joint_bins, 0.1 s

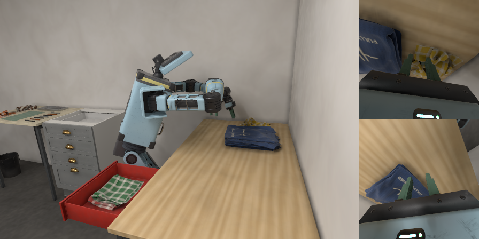R joints 114 37 -79 112 94 -100 42, 442 -143 1036, 1 0 -100, -56 83 0, 33. L joints 113 12 -99 58 90 -64 16, 679 64 939, 28 -17 -94, 52 86 0, 33. Torso joints 440. Base. Camera -40 -1550 1448, 16 94 -29, 98 -18 -5

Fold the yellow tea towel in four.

128 128 128 128 128 128 128 77 124 124 128 120 127 132 124 76 128 128 128 128
